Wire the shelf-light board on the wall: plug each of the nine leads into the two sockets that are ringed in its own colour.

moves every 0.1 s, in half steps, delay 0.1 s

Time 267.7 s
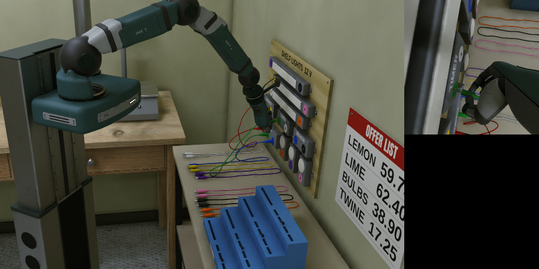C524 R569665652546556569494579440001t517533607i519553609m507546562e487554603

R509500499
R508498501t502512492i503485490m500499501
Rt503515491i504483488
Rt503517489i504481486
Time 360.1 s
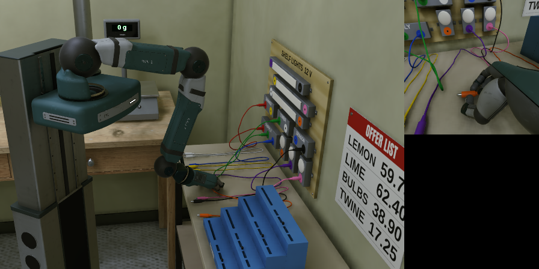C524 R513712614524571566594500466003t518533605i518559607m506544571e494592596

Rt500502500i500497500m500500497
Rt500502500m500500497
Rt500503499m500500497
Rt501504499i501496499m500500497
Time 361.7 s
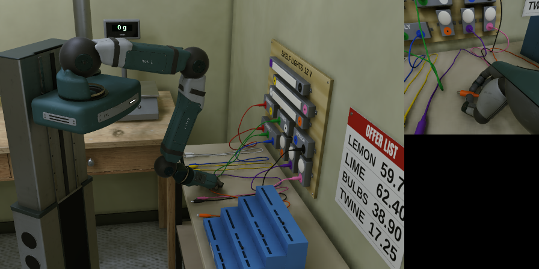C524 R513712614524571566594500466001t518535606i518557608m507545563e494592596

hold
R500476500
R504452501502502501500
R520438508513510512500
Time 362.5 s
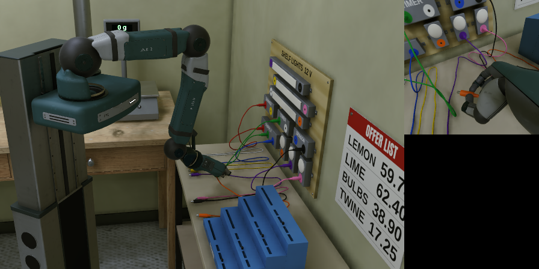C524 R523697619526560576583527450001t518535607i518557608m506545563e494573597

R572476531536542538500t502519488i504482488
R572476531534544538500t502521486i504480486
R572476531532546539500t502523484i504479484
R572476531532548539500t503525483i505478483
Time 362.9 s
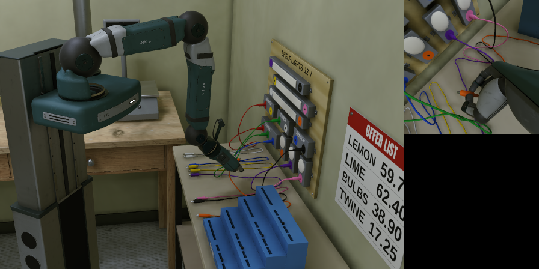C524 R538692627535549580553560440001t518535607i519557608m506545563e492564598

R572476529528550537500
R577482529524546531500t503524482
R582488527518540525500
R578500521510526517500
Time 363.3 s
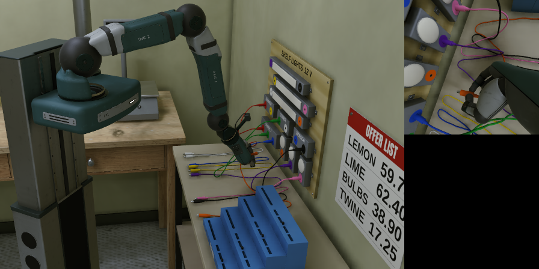C524 R554688633550545574517579441000t518535607i518557608m506545563e491561599

R570506513503514508500
R552510506
R537506504
R519504501t502521485i505480486
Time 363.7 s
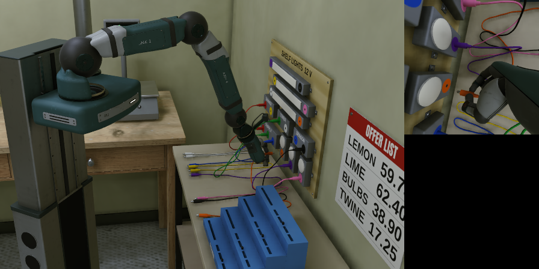C524 R566690635553545572510580442000t518535607i518557608m506545563e493567598

Rt501518488i504484489m500501498
Rt501514491i503487492
Rt500512492i502489493m500501499
R501500498502502501500m500500501
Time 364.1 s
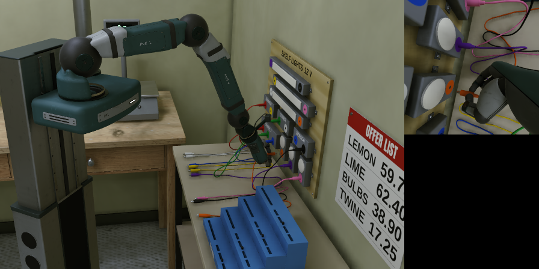C524 R567690635553545572511580441001t518535607i518557609m506546561e493568598

R510498497506510500500
R519496497510516502500
R518498499508514501500
R515498500
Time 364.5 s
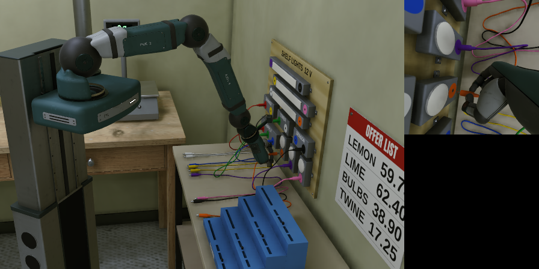C524 R570689635558542569505583445001t518535607i518557609m506546562e493569598

R513500501
R510498502
R510500502
R510498502
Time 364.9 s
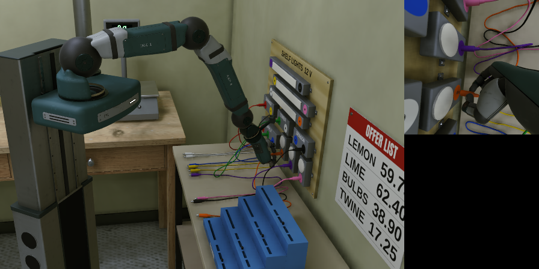C524 R572689635559542569505583445001t518536606i518557609m506546562e494570597

Rt501514492i503486491
Rt502516491i504483489
Rt503518489i504481487
Rt504520487i505479484
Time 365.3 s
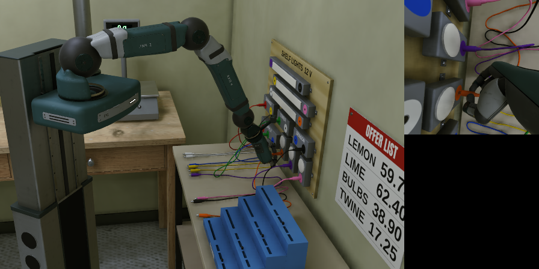C524 R573689635559542569505583445000t517536606i518557609m506546562e494570597

Rt504522485i506477482
Rt504523484i506477481
hold
hold
Rt504522486i506477482
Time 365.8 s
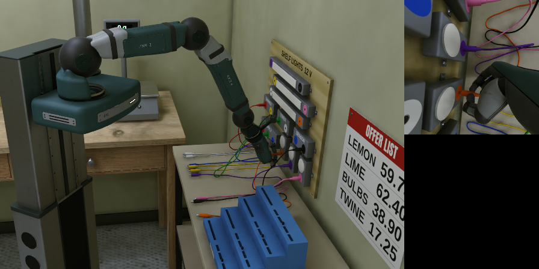C524 R573689635559542569505583445000t517536606i518558609m506546562e494570597

R503500503
R507498505
R509498506
R511498504t504521486i506478482
R513498505
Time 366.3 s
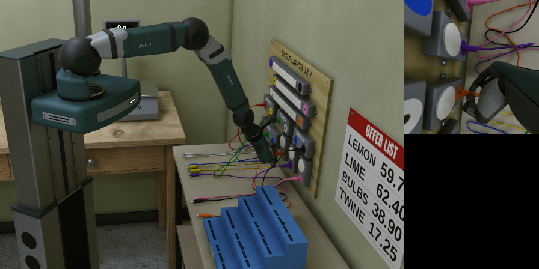C524 R573689636559542569505583445000t517536606i518558609m506546562e494571597

R515496506
R519496506
R521496506t504520487i505478483
R519496506
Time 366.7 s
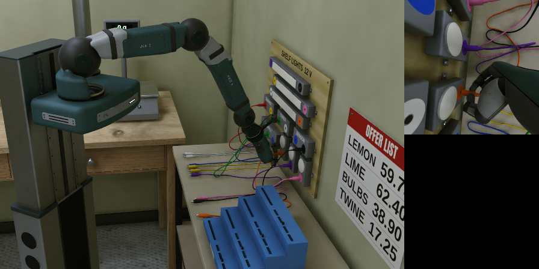C524 R574689636558543569504583445000t516537605i518558609m506546562e494571597

R519496506
R515498506
hold
hold
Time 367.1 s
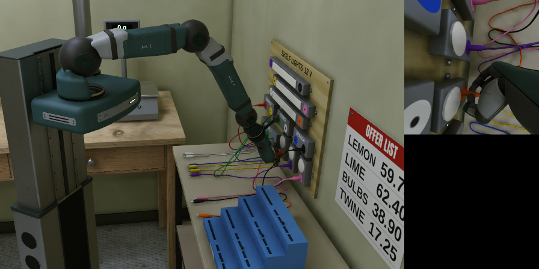C524 R575689636559543569504583445000t516537605i518558609m506546562e494572597

R502498501t503512494i503487492
R494498498500500500500t500501499i500498499
R494500498t500498500i500502500
Rt500496500i500504500
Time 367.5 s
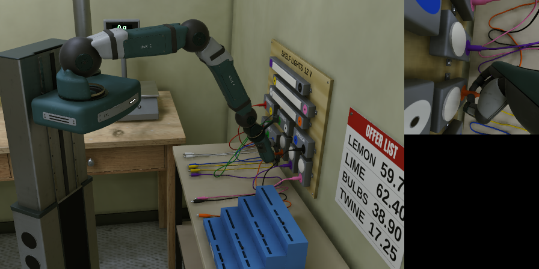C524 R575689636559542569504583445001t516536606i518557609m506546562e494571597

Rt500491500i499511499m500499502
Rt500490500i499509499m500499506
Rt501495500i499505499m500500507
Rm500500506
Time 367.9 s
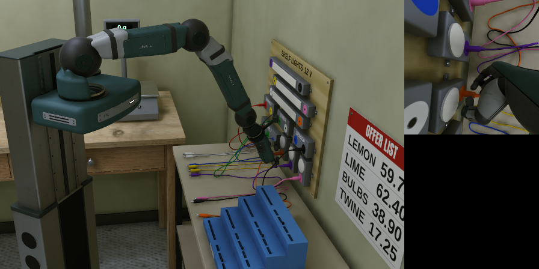C524 R575689636559543569504583445014t516527606i517567608m506545566e494571597

R496498499t500494501i499506500m500500505
R488490487500502500500m500499505
R477480476m500499504
R452468470t500498500
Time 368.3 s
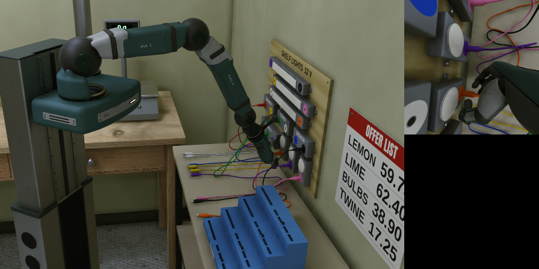C524 R573688634559542569504583445022t516521607i517572608m506544573e494568596

R429460473498496499500
R414464485491480494500
R412474495480464490500
R422490505475452488500
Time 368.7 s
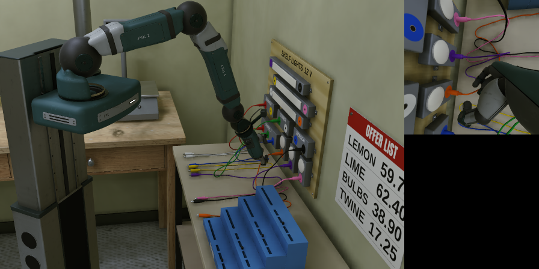C524 R558681630554544572511581442023t517520607i516573608m506544574e490554596

R438500514471446486500
R447506520470442484500
R449506520470442484500
R449506520470442484500
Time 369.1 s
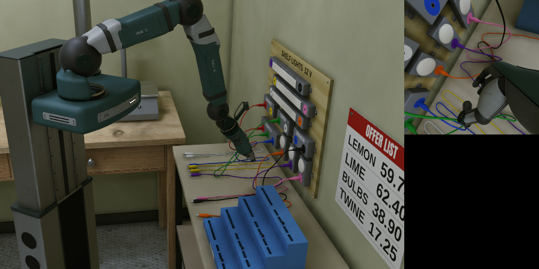C524 R544681632530555578543565437023t517520607i516573608m506544574e488551598

R449506518470444484500
R449506518470444484500
R449506520471444482500
R449506520471442482500
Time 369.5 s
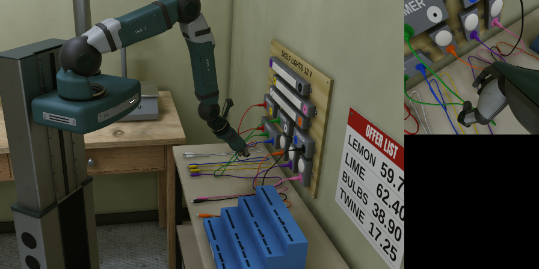C524 R533683635507569572573545449023t517520607i516573608m506544574e486550601

R451506521471442482500
R451506521471444482500
R451506519473444482500
R451506521473444481500
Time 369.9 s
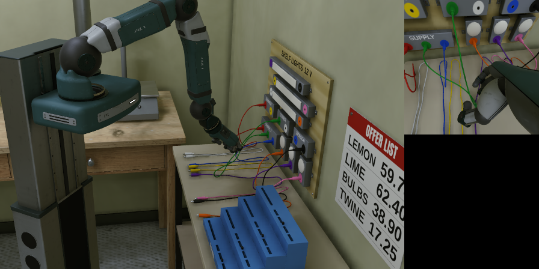C524 R523685638491583555594526476023t517520607i516573608m506544574e484549605

R452504522473442481500
R451506521473442481500
R452506522474442479500
R451506521474442479500
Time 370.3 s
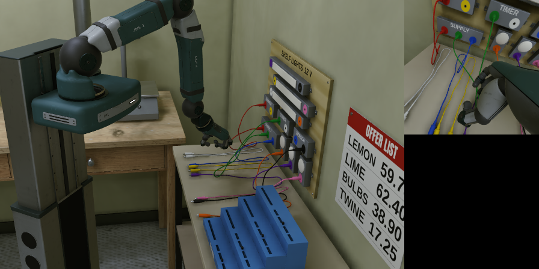C524 R513687641486593533599511513023t517520607i516573608m506544574e480549609

R451504519474442479500
R452504522476444480500
R451508521476444480500
R453520520477444478500
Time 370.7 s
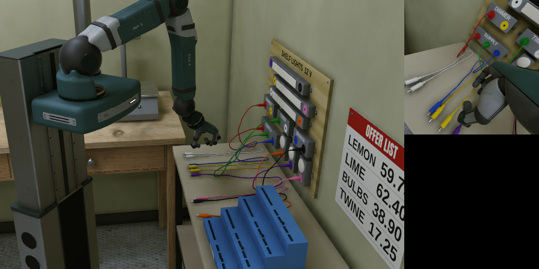C524 R503688644492599511586502550023t517520607i516573608m506544574e476548615

R456534519479448478500
R469554513486464486500
R484566509494482493500
R495560502
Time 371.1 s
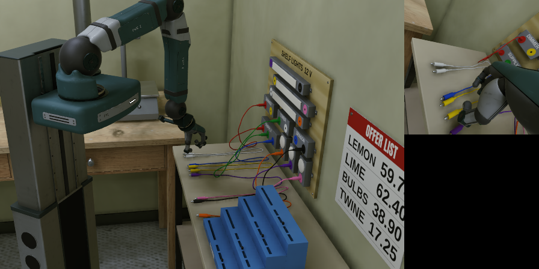C524 R496696647503600497567500574023t517520607i516573608m506544574e475558621

R497540501500498500500
R498520499
hold
hold
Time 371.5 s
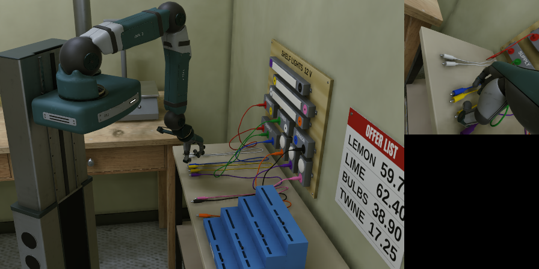C524 R496704647504600497566500575023t517520607i516573608m506544574e475563622

hold
R498516499
R496530499
R498532499
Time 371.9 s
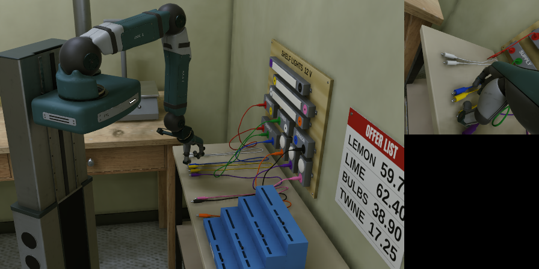C524 R496707647504600497566500575023t517520607i516573608m506544574e476566622

R500524500
R500516500
R500510500
R500504500
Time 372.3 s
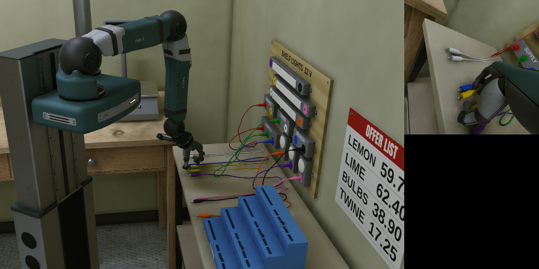C524 R496711647504600497566500575023t517520607i516573608m506544574e476570623

R496502499
R484502502500496500500
R473502508500494500500
R467502513499492502500
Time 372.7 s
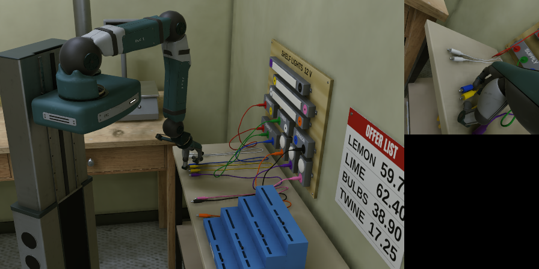C524 R493711648504600497564499577023t517520607i516573608m506544574e475570624

R471500512499492502500
R483500506
R493498501500498500500
R498488499
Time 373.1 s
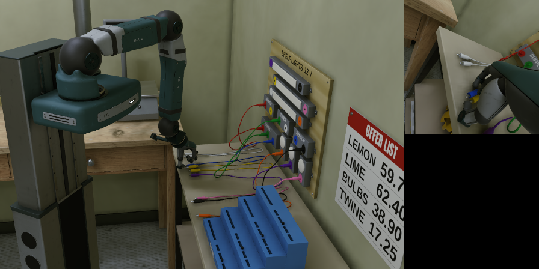C524 R489711649504600497561500579023t517520607i516573608m506544574e473570626

R500476500
R500466500
R500462500
R500474500
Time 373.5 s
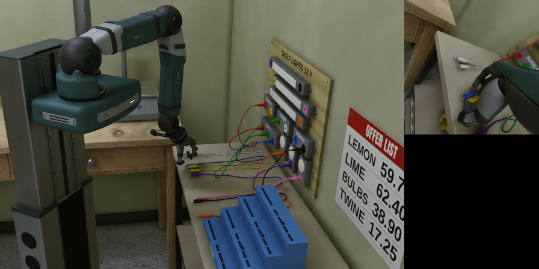C524 R489705649504600497561500579023t517520607i516573608m506544574e472564625

R500490500
hold
hold
R512508492499498497500
R521516485496496494500
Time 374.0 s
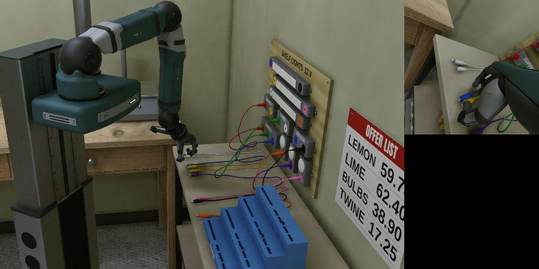C524 R489704649504600497561500579023t517520607i516573608m506544574e472563625

R524522484496496494500
R520524489496496494500
R512524492
R504520495
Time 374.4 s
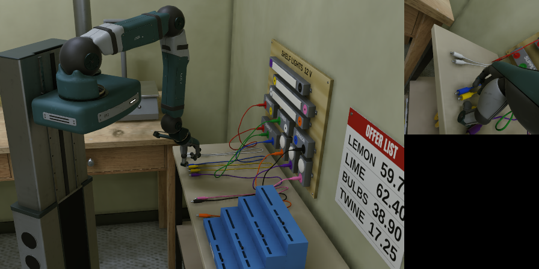C524 R494708646508599494559500581023t517520607i516573608m506544574e475568623

R501514498
R498510499
R490504498
R479502494500498500500
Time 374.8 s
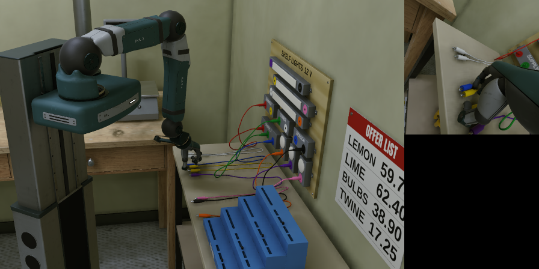C524 R494711646509599494559500581023t517520607i516573608m506544574e475570624

R473502491500496500500
R475502492
R484502496
R493500497
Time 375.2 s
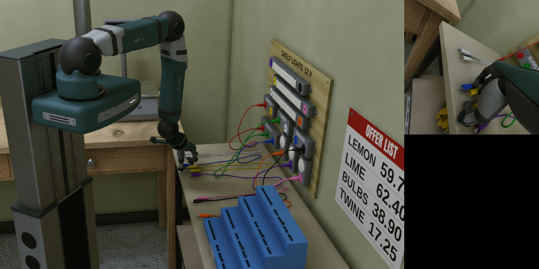C524 R490711645509599495558499582023t517520607i516573608m506544574e474570625

R496492499
R498482499
R499476502
R500476500
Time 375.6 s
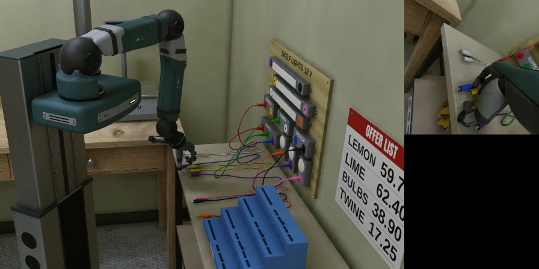C524 R489709645509599494557499582023t517520607i516573608m506544574e474567625

R500486500
hold
R500500500
hold
R500500500498498499500t500502500
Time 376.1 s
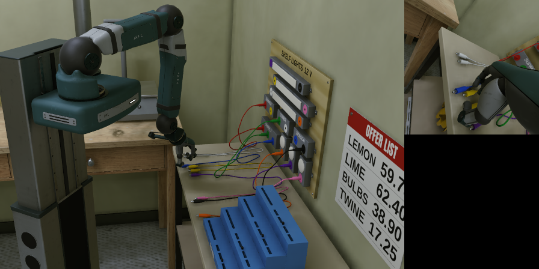C524 R489706645509599494557500582023t517520607i516573608m506544574e473565624

R498502506496488494500t500505499i501495499m500500499
R497506512492478488500t500503500i500497500m500500501
R496510516490470483500t500506499i501494498m500500499
R495512517490468481500t500499500i500499500m500500501
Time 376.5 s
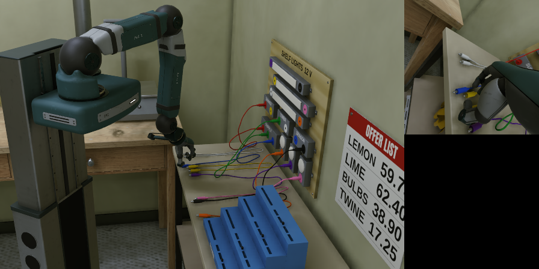C524 R489707646515599492548500587018t517524606i517570607m506544574e472567626

R495518513493474484500t500499500i500501500
R497524507495484491500
R499524504
R499516502
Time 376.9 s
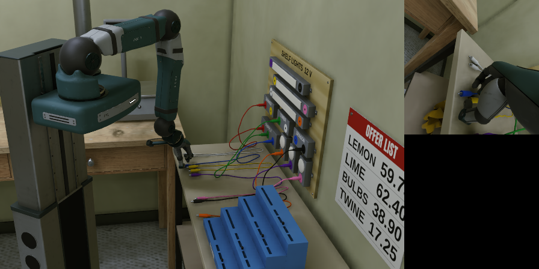C524 R489711648526596490534501594018t517523606i517570607m506544574e471571628

hold
hold
hold
Rt501505500i501495500
hold
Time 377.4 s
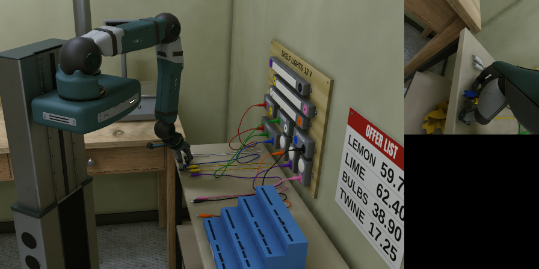C524 R489712649525596490534501594019t517523606i517570607m506544575e471572628

hold
Ri500496500
Rt500501500i500496500
Rt500497500i500496500
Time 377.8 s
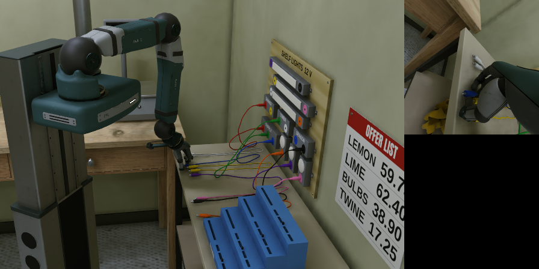C524 R489712649525596490534501594011t517528606i518565607m506544574e471572628

Ri500495500
hold
Ri501495500
Ri501495500
